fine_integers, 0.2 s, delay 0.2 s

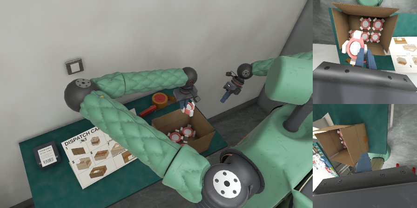R 475 -396 269, 7 50 -86, -12 -86 -50, 0. L 535 -116 363, -2 -3 -100, 35 94 -3, 8. Base. Camera -5 591 1375, 48 -45 -75, -65 -76 5
47495,-39591,26945,-26106,1789,-510,0,53541,-11609,36329,-5572,-30755,465,808,0,0,0

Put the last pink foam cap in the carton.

47497,-39550,26943,-26105,1791,-511,1,49197,-16562,31477,-12971,-28565,119,731,-8,6,0
